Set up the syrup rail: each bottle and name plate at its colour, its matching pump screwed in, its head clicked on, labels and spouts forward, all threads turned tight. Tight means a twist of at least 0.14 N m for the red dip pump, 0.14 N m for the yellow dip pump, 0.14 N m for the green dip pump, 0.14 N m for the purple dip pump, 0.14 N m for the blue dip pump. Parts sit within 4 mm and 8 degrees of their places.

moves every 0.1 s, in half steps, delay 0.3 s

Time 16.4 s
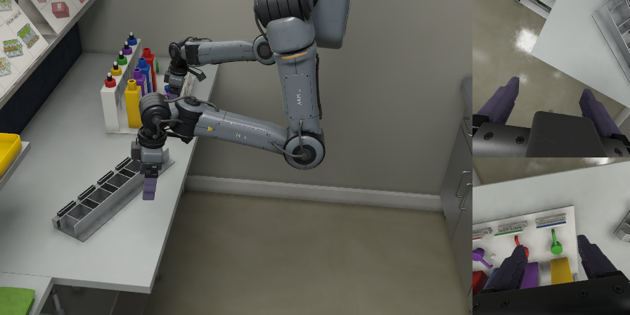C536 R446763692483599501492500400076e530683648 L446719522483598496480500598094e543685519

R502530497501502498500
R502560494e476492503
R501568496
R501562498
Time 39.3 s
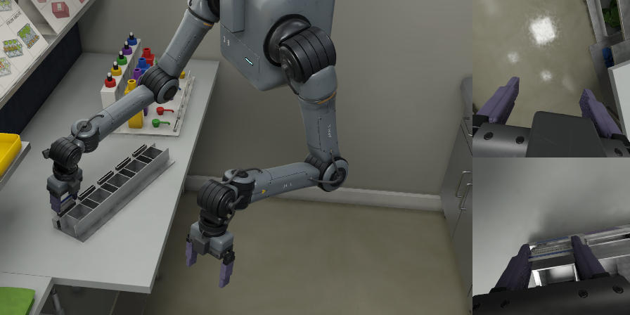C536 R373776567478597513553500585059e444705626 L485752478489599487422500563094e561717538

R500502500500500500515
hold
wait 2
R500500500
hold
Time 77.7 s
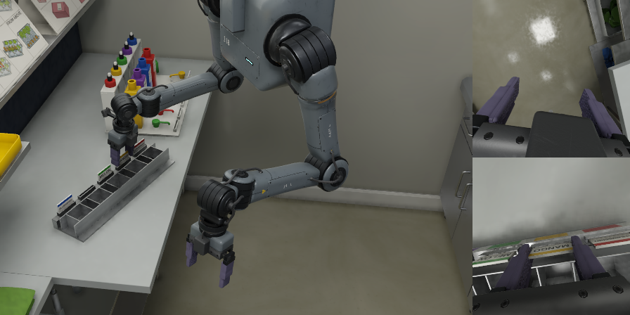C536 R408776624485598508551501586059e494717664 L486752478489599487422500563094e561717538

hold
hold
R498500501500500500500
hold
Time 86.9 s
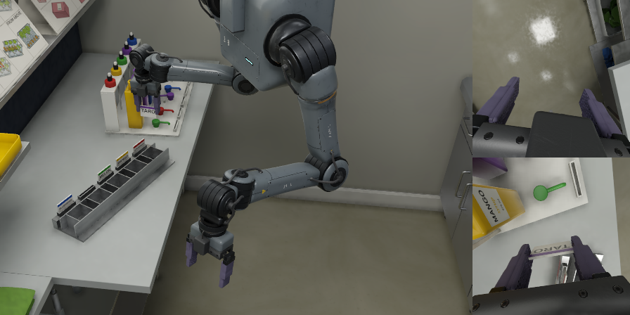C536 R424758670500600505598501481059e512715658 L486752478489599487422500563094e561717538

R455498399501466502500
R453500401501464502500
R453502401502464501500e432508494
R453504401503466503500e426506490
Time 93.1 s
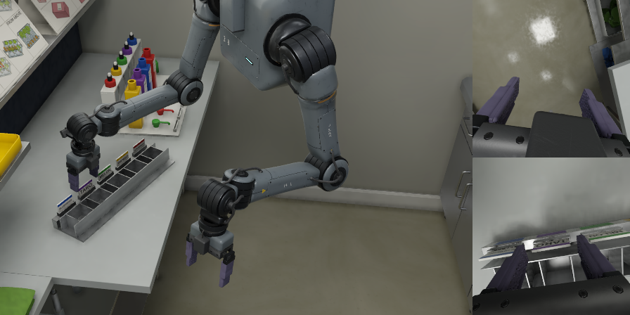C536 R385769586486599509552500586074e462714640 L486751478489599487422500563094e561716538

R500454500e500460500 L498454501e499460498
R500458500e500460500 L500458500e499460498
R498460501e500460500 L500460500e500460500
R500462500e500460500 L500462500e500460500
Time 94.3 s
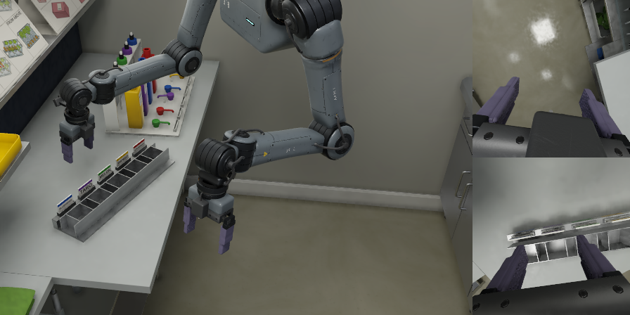C536 R385741586486599509552500586074e461688640 L485722478489598487422500563094e561690537

hold
hold
L500498500
R501500504500502500478
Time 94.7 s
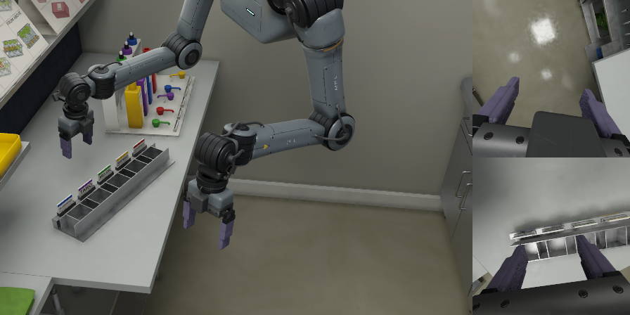C536 R385738586486599509552500586074e462683640 L485720478489599487422500563094e561685538

R506498527498516501500
R511496555494530502500
R517496581492544502500
R521494596490554501500
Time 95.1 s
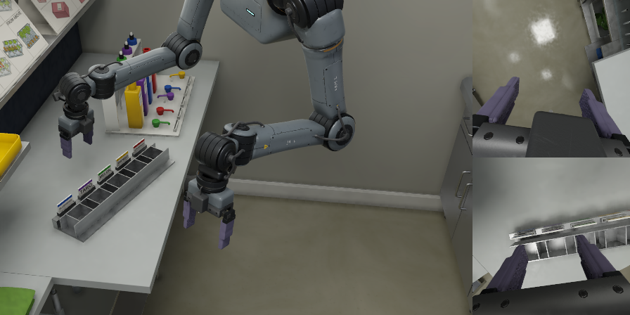C536 R385738587486599509553500585074e462683640 L485719478489599487422500563094e561685538

R523494604490558501500
R523494604492558500500
R523494602493558498500
R523492602493558498500
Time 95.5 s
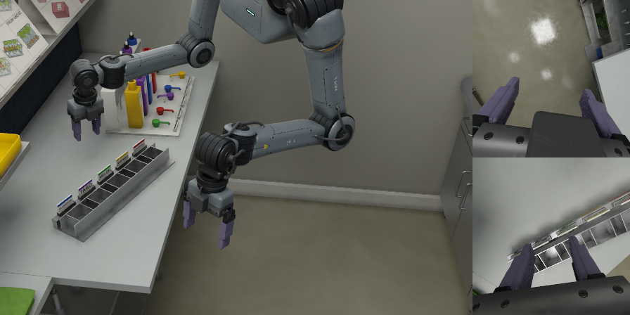C536 R389737605487599507580506560052e471685648 L485719478489599487422500563094e561685538

R523492602494558500500
R521494604494558500500
R521494602494558500500
R523494602494558500500e523500506
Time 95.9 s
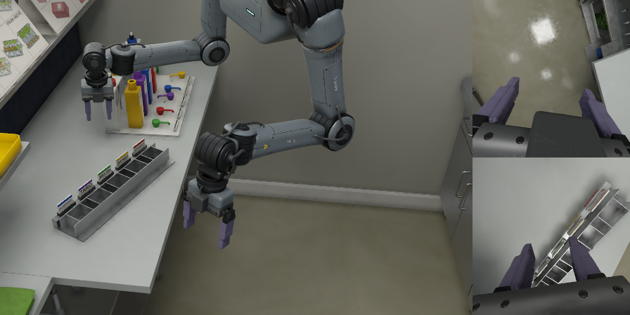C536 R394735628491599505598508519052e483687654 L485719478489599487422500563094e561685538

R523496604495558497500e516500506
R521496604495560497500e509500502
R521494602495560497500
R521494602497558497500
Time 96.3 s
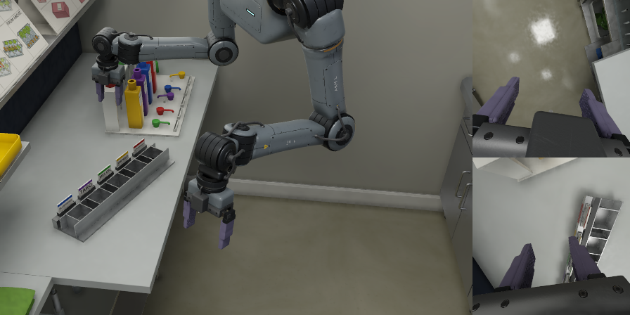C536 R399734651493600503596508474052e491687654 L485719478489599487422500563094e561685538

R521494602497558497500
R521494602497558497500
R519502590497560497500
R515512575497558497500
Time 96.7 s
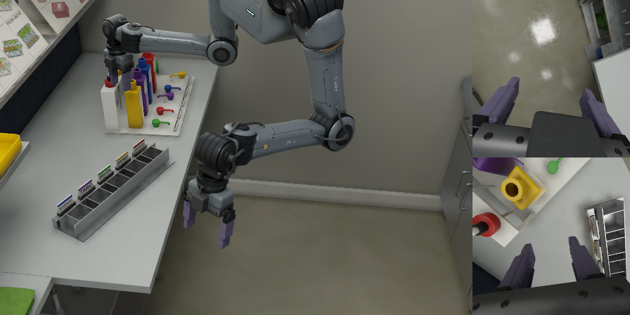C536 R404733674496600502575504434052e492687654 L485719478489599487422500563094e561685538

R511518547499546496500
R504518522501532498500
R502512506502516499500
R500504500500504500500
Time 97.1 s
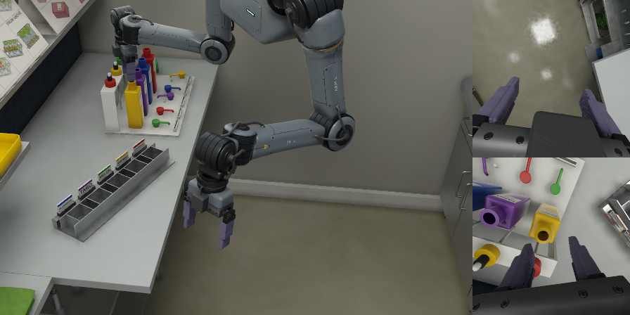C536 R408734692499600499540500408052e488686656 L485719478489599487422500563094e561685538

hold
hold
R501520504500498500500
R502540508500496500500
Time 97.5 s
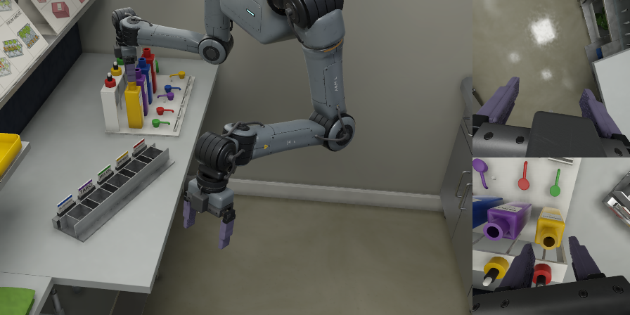C536 R408736694500600500530500405052e486686657 L485719478489599487422500563094e561685538

R503544503
R501536502
R500528500502500499500
R500518500
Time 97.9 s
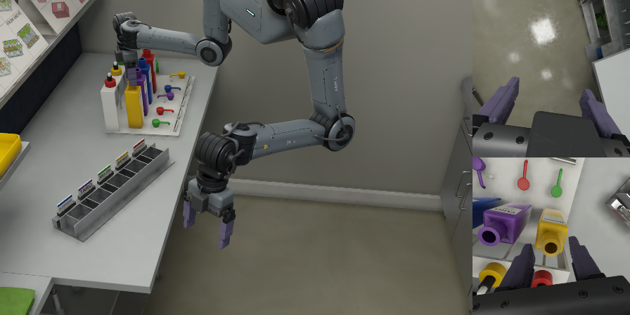C536 R409742695500600500532500405052e485687654 L485719478489599487422500563094e561685538

R500508500
hold
R500500500
R500500500500500500460
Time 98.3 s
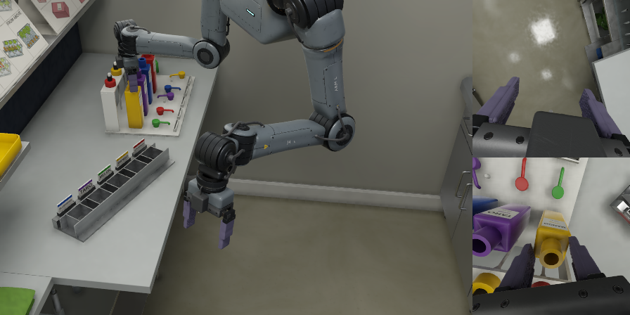C536 R409747695500600500532500405052e483687650 L485719478489599487422500563094e561685538

R500500500500500500460
R500500500500500500460
hold
R500500500500500500460
R500500500500500500467
hold
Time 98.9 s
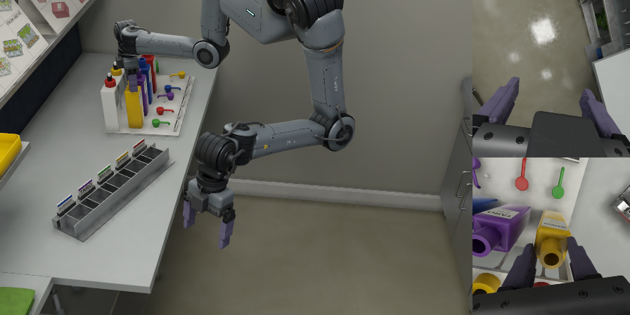C536 R409747695500600500532500405040e483687650 L485719478489599487422500563094e561685538

hold
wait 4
R501484498500488500500
R502468491500472500500
R501458475500452500500
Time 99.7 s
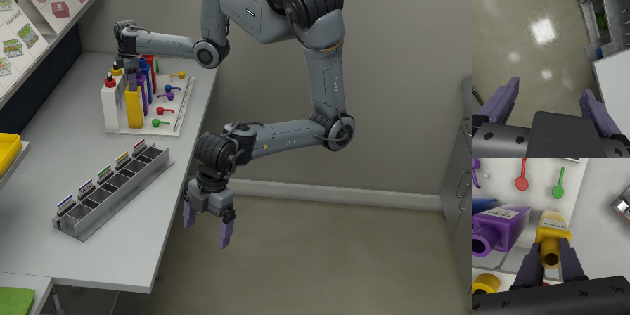C536 R409747695500600500532500405028e483687650 L485719478489599487422500563094e561685538

R503456453500436500500
R510460431500430500500e545498504
R511466420500430500500e544496500
R511468416500428500500e541496499
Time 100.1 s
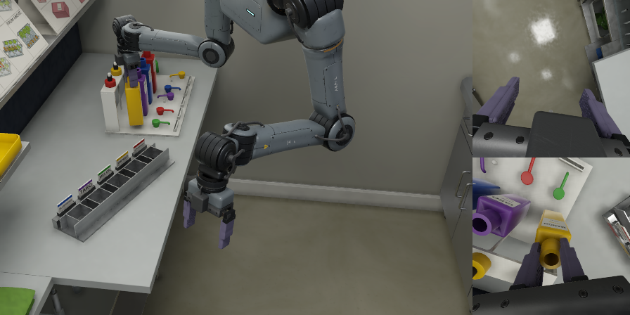C536 R409741690500600500556500417028e487687652 L485719478489599487422500563094e561685538

R509466414498428501500e537496500
R511468416498430501500
R510470418500430500500
R510474418500428500500
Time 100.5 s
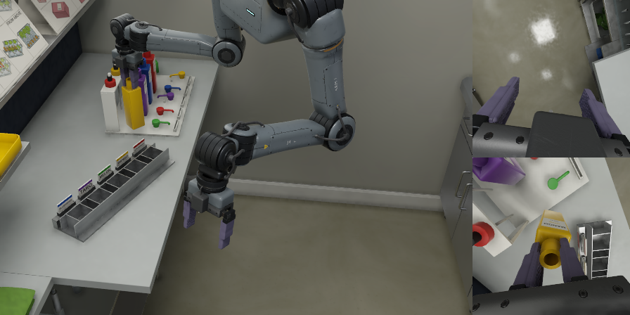C536 R412733673500600501591500459028e497686652 L485719478489599487422500563094e561685538

R508478419498428501500
R510484418498430501500
R512490418500430500500
R514494417500428500500
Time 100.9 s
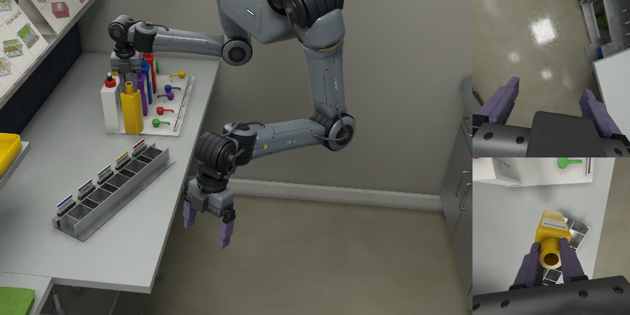C536 R414728654500600500599500513028e503685653 L486719478489599487422500563094e561685538

R511496416500428500500e501500502
R511500414500430500500e494502502
R512504418500430500500e493502496
R510514431498430499500e493502490
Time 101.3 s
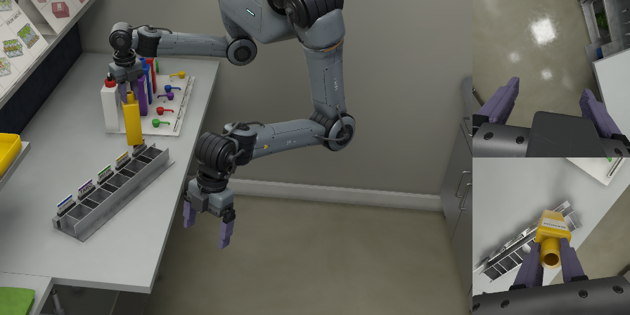C536 R417726636500600500578500563028e505685652 L486719478489599487422500563094e561685538

R506520446498436499500e495502489
R503520468500452500500e499502490
R503516487500468500500e502500493
R499508498500484500500
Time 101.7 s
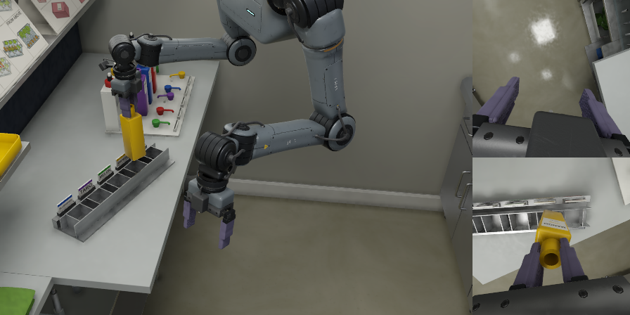C536 R420729619501600500535500594028e504685652 L486719478489598486422500563094e561685538

R498500501
hold
hold
R498516501
